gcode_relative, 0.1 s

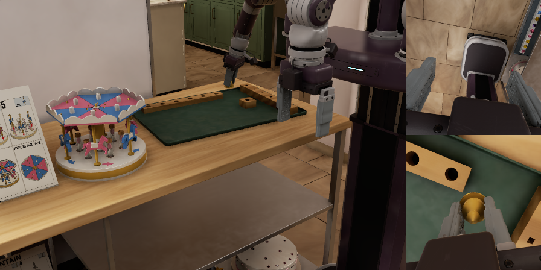R -89 -731 876, 10 -24 -96, -91 -41 1, 29. L 438 167 1108, 0 0 -100, 0 -100 0, 94. Base. Camera 1107 773 1466, -53 -75 -40, -81 58 -2

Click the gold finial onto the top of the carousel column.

T1 G91 G1 X17.7 Y5.1 Z24.3 A0.3 B0.3 C1.0 S19.8
